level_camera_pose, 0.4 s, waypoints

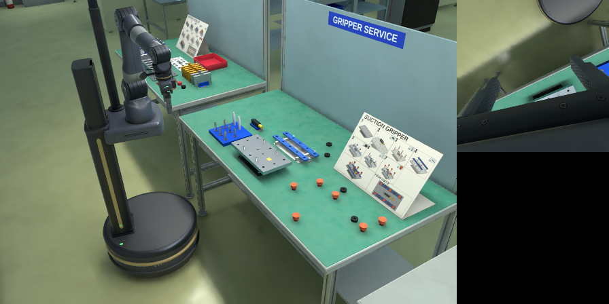R -299 748 1564, 0 100 0, -26 0 97, 110. Base. Camera 1140, -3 54 84, 100 5 0
R425687641500600500474500597110 B500500500

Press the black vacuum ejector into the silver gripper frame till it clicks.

B544385542
